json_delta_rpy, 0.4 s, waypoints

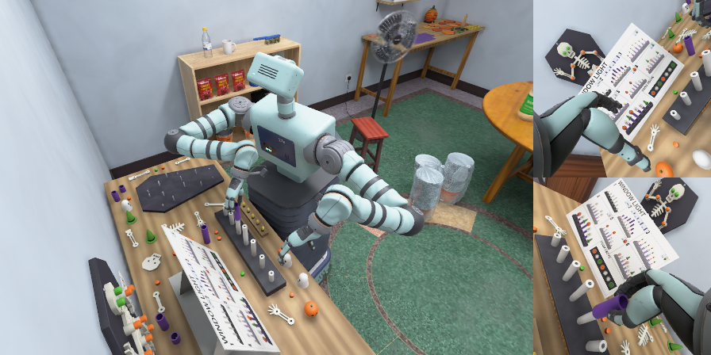R 370 32 179, 0 0 -100, 98 17 0, 21, tips 13 22 104, 20 56 105, 5 56 105. L 420 350 251, 0 0 -100, -91 42 0, 81, tips 13 10 103, 18 -89 104, 3 -90 105. Base. Camera 833 635 957, -55 -53 -65, -68 73 -2

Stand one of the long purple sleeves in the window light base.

{"right": {"position": {"x": -0.1, "y": 0.2, "z": 0.2}, "grip": 0.05, "thumb": {"thumb_x": 1.0, "thumb_y": 12.0, "thumb_z": -2.9}, "index": {"index_x": -1.1, "index_y": -5.1, "index_z": -0.9}, "middle": {"middle_x": 0.0, "middle_y": -4.2, "middle_z": -2.1}}, "left": {"position": {"x": -0.2, "y": 0.5, "z": -0.2}}, "base": {"forward": 0.1, "left": -0.1, "turn_left": 0.0}}
